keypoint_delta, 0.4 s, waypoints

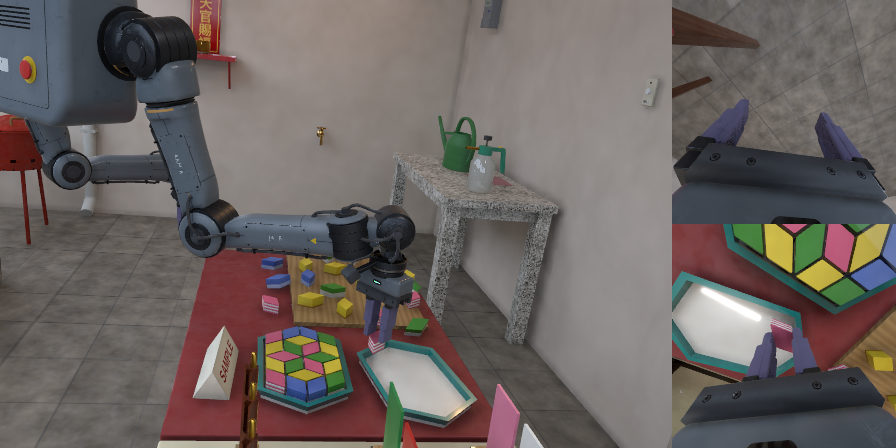R 134 506 966, -1 100 -1, -73 0 68, 25. L -374 577 1644, 0 100 0, -83 0 56, 94. Base. Camera 1340, 3 30 95, 99 -11 0

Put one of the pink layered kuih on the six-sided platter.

R501508501492499496498499490 L500500500 B500500500
